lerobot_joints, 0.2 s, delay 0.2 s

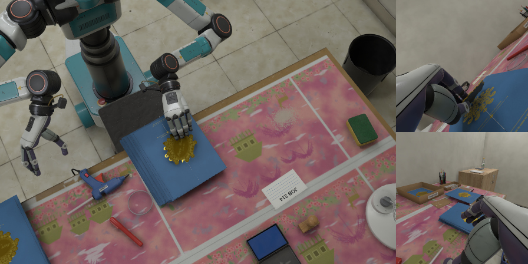R joints 99 67 -66 134 39 -112 130, 558 -316 190, 63 4 -78, 27 -95 17, 78, tips 14 1 122, 21 94 122, 4 94 123, -13 94 119, -28 94 102. L joints 55 36 -48 128 -2 -66 47, 618 53 75, 67 -10 -74, -70 27 -66, 0, tips 15 -43 121, 21 -58 122, 4 -53 123, -13 -52 120, -28 -54 107. Torso joints 174. Camera 1123 -155 1365, -34 19 -92, 49 87 0
{"right_j1.pos": 98.5, "right_j2.pos": 66.6, "right_j3.pos": -65.6, "right_j4.pos": 133.8, "right_j5.pos": 39.4, "right_j6.pos": -112.2, "right_j7.pos": 130.1, "right_grip.pos": 84, "right_thumb_x.pos": 14.5, "right_thumb_y.pos": 0.9, "right_thumb_z.pos": 121.9, "right_index_x.pos": 20.7, "right_index_y.pos": 93.9, "right_index_z.pos": 121.8, "right_middle_x.pos": 3.8, "right_middle_y.pos": 93.8, "right_middle_z.pos": 123.0, "right_ring_x.pos": -12.8, "right_ring_y.pos": 94.0, "right_ring_z.pos": 119.4, "right_little_x.pos": -28.4, "right_little_y.pos": 93.8, "right_little_z.pos": 102.4, "left_j1.pos": 54.5, "left_j2.pos": 35.6, "left_j3.pos": -48.1, "left_j4.pos": 128.0, "left_j5.pos": -1.5, "left_j6.pos": -66.3, "left_j7.pos": 46.8, "left_grip.pos": 0, "left_thumb_x.pos": 15.5, "left_thumb_y.pos": -42.6, "left_thumb_z.pos": 121.5, "left_index_x.pos": 20.7, "left_index_y.pos": -57.8, "left_index_z.pos": 121.5, "left_middle_x.pos": 3.6, "left_middle_y.pos": -53.3, "left_middle_z.pos": 122.8, "left_ring_x.pos": -12.6, "left_ring_y.pos": -52.1, "left_ring_z.pos": 119.6, "left_little_x.pos": -28.0, "left_little_y.pos": -53.7, "left_little_z.pos": 107.0, "t1.pos": 173.9}

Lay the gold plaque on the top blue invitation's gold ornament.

{"right_j1.pos": 98.5, "right_j2.pos": 66.6, "right_j3.pos": -65.6, "right_j4.pos": 133.7, "right_j5.pos": 39.4, "right_j6.pos": -112.2, "right_j7.pos": 130.1, "right_grip.pos": 84, "right_thumb_x.pos": 14.5, "right_thumb_y.pos": 0.6, "right_thumb_z.pos": 121.9, "right_index_x.pos": 20.6, "right_index_y.pos": 94.2, "right_index_z.pos": 122.0, "right_middle_x.pos": 3.8, "right_middle_y.pos": 93.8, "right_middle_z.pos": 123.1, "right_ring_x.pos": -12.7, "right_ring_y.pos": 93.9, "right_ring_z.pos": 119.4, "right_little_x.pos": -28.3, "right_little_y.pos": 94.2, "right_little_z.pos": 102.7, "left_j1.pos": 56.0, "left_j2.pos": 35.0, "left_j3.pos": -48.3, "left_j4.pos": 126.6, "left_j5.pos": 1.8, "left_j6.pos": -67.8, "left_j7.pos": 45.6, "left_grip.pos": 0, "left_thumb_x.pos": 15.5, "left_thumb_y.pos": -42.7, "left_thumb_z.pos": 121.8, "left_index_x.pos": 20.7, "left_index_y.pos": -58.7, "left_index_z.pos": 121.5, "left_middle_x.pos": 3.7, "left_middle_y.pos": -54.3, "left_middle_z.pos": 122.7, "left_ring_x.pos": -12.6, "left_ring_y.pos": -52.0, "left_ring_z.pos": 119.6, "left_little_x.pos": -27.9, "left_little_y.pos": -53.7, "left_little_z.pos": 107.0, "t1.pos": 174.1}
